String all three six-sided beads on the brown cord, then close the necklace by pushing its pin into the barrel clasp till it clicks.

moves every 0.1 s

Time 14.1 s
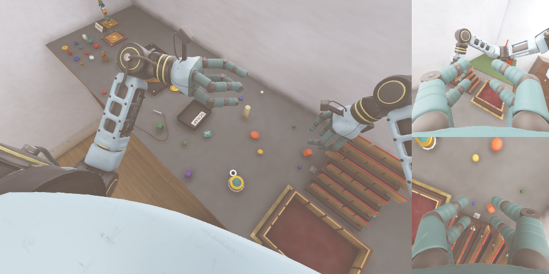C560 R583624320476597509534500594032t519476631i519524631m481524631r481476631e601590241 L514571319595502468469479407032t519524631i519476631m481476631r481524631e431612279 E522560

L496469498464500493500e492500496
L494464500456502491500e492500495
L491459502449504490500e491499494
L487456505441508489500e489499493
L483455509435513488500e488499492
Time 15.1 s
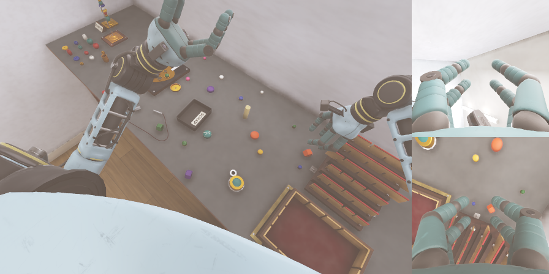C560 R583624320475597509534500594032t519476631i519524631m481524631r481476631e601591241 L501536330576435504443437553032t519524631i519476631m481476631r481524631e420610274 E522560

L477496540411542472500
L481509542410544468500
L486523541410543465500
L491537539410541463500
L495552535410536461500e489496489
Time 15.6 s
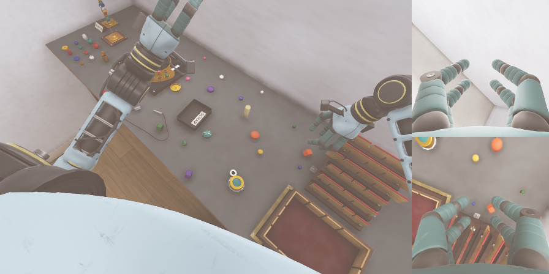C560 R583624320476597509534500594032t519476631i519524631m481524631r481476631e602590241 L493539347563437546490553584032t519524631i519476631m481476631r481524631e412607270 E522560

L496567532409528461500
L492581528409518462500e489495489
L484596523410506466500e489494489
L472607517414494471500e491495489
L459611510420482479500e493497489
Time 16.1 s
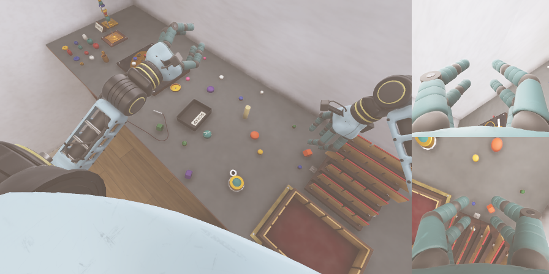C560 R583624320476597509534500594032t519476631i519524631m481524631r481476631e601591241 L488579363560502580555572457032t519524631i519476631m481476631r481524631e407605264 E522560

L448607501429475486500e496498490
L442597492439471492500e497499491
L441583484448470497500e498500492
L445568479457471500500e499500494
L451554477465474501500e500500495
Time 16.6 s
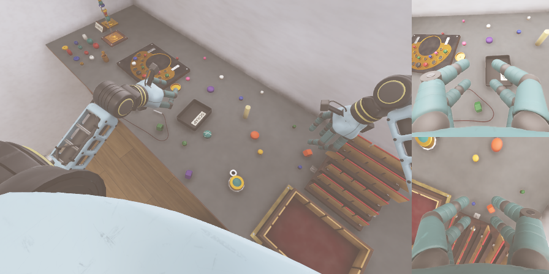C560 R583624320476597509534500594032t519476631i519524631m481524631r481476631e602590241 L466618360536562570581515444032t519524631i519476631m481476631r481524631e406604259 E522560

L460541478472478502500e500500497
L469529481479483502500e500500499
L480518486486489502500
L489509492493494502500
L495503497497497501500
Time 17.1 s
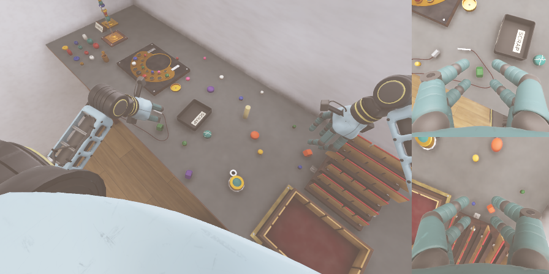C560 R583624320476597509534500594032t519476631i519524631m481524631r481476631e602591241 L451634352519584551594500466032t519524631i519476631m481476631r481524631e405604257 E522560

hold
hold
hold
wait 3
L501498499
hold
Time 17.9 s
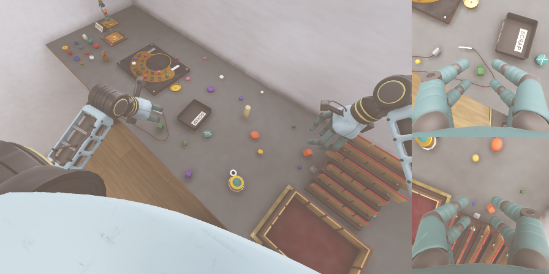C560 R583624320476597509534500594032t519476631i519524631m481524631r481476631e602591241 L450635351517585550594500467032t519524631i519476631m481476631r481524631e406604258 E522560

hold
hold
R501505500500498498500 L501512501504500499500
R503513502499496495500 L502523503508500497500
R507527506499492490500 L503532503510500496500
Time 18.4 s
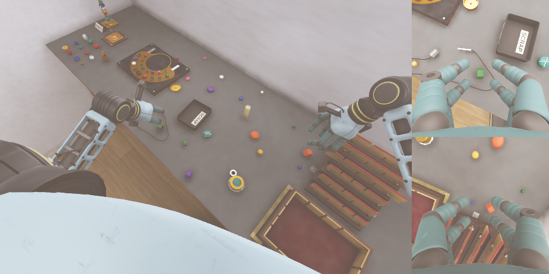C560 R583627321479597507531500595032t519476631i519524631m481524631r481476631e601591242 L451639353519582554594500467032t519524631i519476631m481476631r481524631e406605256 E522560

R510540509498488485500 L503532503510501496500
R512548511497485482500 L502523502508500498500
R512548512496485481500
R510539510497488485500
R507527506498491489500
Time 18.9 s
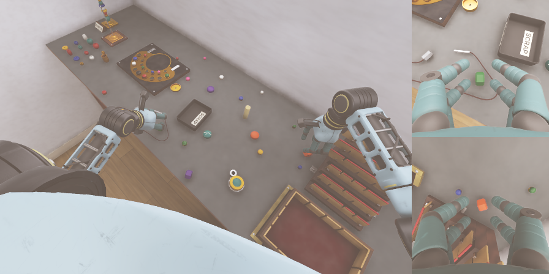C560 R589646325501600500512500599032t519476631i519524631m481524631r481476631e596590249 L452647354521577561594500467032t519524631i519476631m481476631r481524631e409606250 E522560

R504514502499495494500
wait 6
R500500499
hold
hold
hold
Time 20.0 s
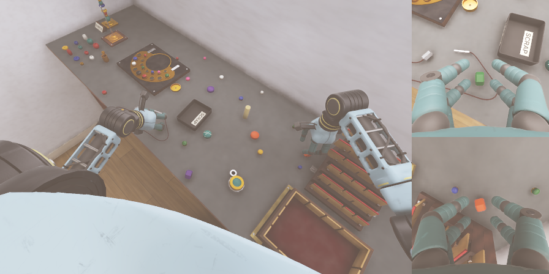C560 R590649326505600499509500600032t519476631i519524631m481524631r481476631e595591250 L452647354521577561594500467032t519524631i519476631m481476631r481524631e409606250 E522560

R500504499 L500503500i500499500m500499500r500501500
R500509499 L501508502
R500518499 L501517505
R500525499500499500500 L502523507500499500500
R500527499 L501525506e506504507
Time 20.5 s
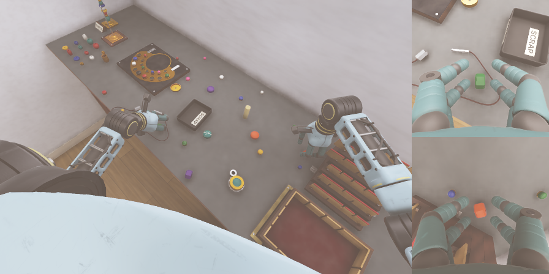C560 R590655326505600499508500600032t519476631i519524631m481524631r481476631e594592251 L452653356521577561595500468033t519524631i519475631m481475631r481525631e411607251 E522560

R499524499 L501522503
R500518498 L499516501
R500511498 L499511499
R500505498
hold
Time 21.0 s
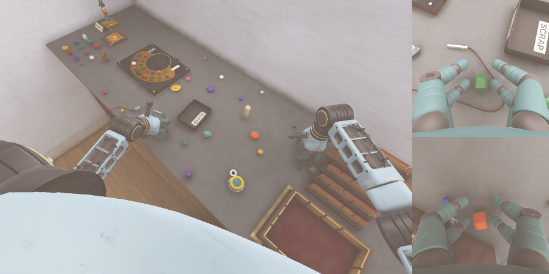C560 R590662326505600499508500600032t519476631i519524631m481524631r481476631e591593251 L452659356520577561595500468033t519524631i519475631m481475631r481525631e412608252 E522560

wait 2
Rt500506500i500494500m500494500r500506500 Lt500495501i500506500m500506500r500494500
Rt500501500i500498500m500498500r500502500 Lt500499500i500502499m500502499r500498499
R500500499t500506499i500491498m500491498r500509498 Lt500495499i500510498m500510498r500490498
Rt500505500i500495500m500495500r500505500 Lt500495500i500505500m500505500r500495500
Rt500504500 Lt500496500
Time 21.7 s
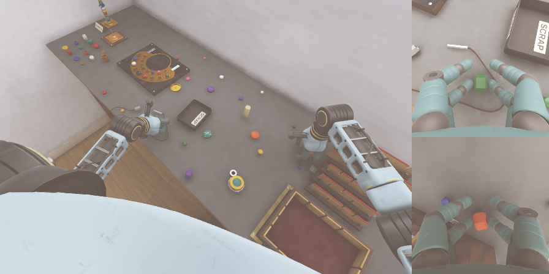C560 R590662326505600499508500600020t519481630i519518630m481518630r481482630e591593251 L452659357520577561595500468021t519520630i519482630m481482630r481518630e412608252 E522560

Rt500504501i500497501m500502501r500498501 Lt500497501i500503501m500500501r500500501
Rt500501499i500497499m500497499r500503499 Lt500499500i500501500m500501500r500499500
Rt500506497i500490496m500488496r500512496 Lt500495498i500509497m500510497r500490497
Rt500512495i500481492m500478492r500521492 Lt500490496i500516493m500517493r500483493
Rt500512495i500482492m500479491r500522491 Lt500488495i500518492m500520491r500480491
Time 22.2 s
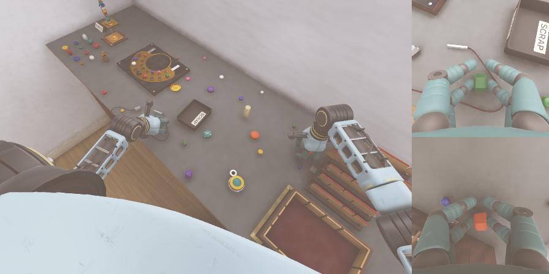C560 R590662326505600499508500600008t519487629i519511629m481516630r481484630e591593251 L452659357520577561595500468011t519515630i519487630m481484631r481516631e412608252 E522560

Rt500508497
Rt500503500i500496499m500485494r500516494 Lt500496498i500506497m500518492r500482492
R500499499t500496502i500506502m500495498r500506498 Lt500502501i500497501m500509497r500491497
Rt500494502i500509503m500498499r500503499 Lt500507503i500490504m500502500r500498500
R500498499t500494503i500510504m500500501r500501501 L501499499
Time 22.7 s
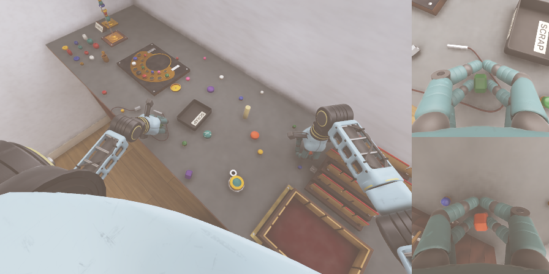C560 R590662326505600499508500600002t519489629i519508628m481515630r481484631e591593251 L452659356520577561595500468001t519511629i519494627m481484630r481516630e412608252 E522560

R500494499i500507503 L501494499t500503501i500496502m500505498r500495498
R499487499r500503500 L501487499t500495498i500506497m500513495r500487495
R497474499501501501500i500501501 L501475497500502500500t500490495i500514493m500519491r500481491
R492464498503502502500m500498500r500504499 L502467493499505500500
R474465497508507507500m500497500 L509467481499517501500t500496498i500508496m500518492
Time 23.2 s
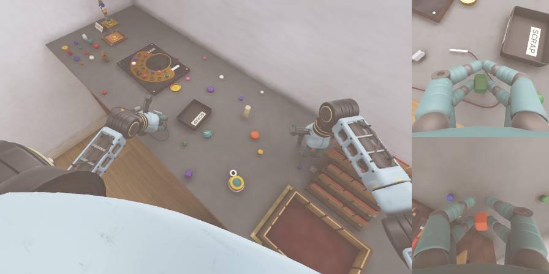C560 R589656326505600500508499600013t519485631i519514631m481516631r481484632e594592249 L453654356521577561594500467000t519508627i519496626m481485630r481514630e410607252 E522560

R455473495513513513500r500504499 L517474467498529501500t500503501i500497501m500508497r500492497
R439484493516518519500m500496500r500504499 L522489457499539500500t500508503i500490504m500501500r500499500
R431491493517519522500m500496499e493524467 L523502455500541499500e459463506
R428496493517520524500m500495499r500505499 L517516466501531498500t500502501i500496502m500505499r500496499e472473508
R428498493516519526500m500495498r500505498 L511525479501519498500t500494498i500508497m500513495r500487495e487487508
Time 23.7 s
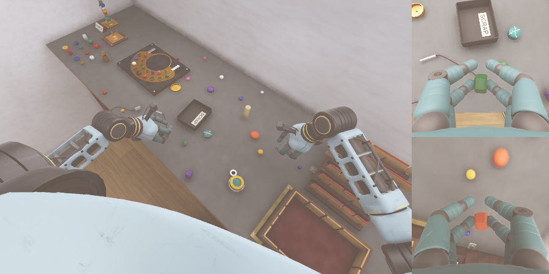C560 R563647325482595524534483592013t519485631i519514631m481516632r481484632e593601238 L462648340547577543567501426011t519515630i519488629m481484630r481515630e395594253 E522560

R428498494515519527500 L505525491500509499500t500489496i500515493m500519492r500482492
R427497493514518529500r500506498 L502518496i500513494m500518492
R427497493513517530500m500495498r500506498 L500509498t500496498i500507496
R428498493512516530500 L500504498t500502501i500497501m500508497r500492497
R431501494511514529500m500494498 Lt500507503i500490504m500500499r500499500
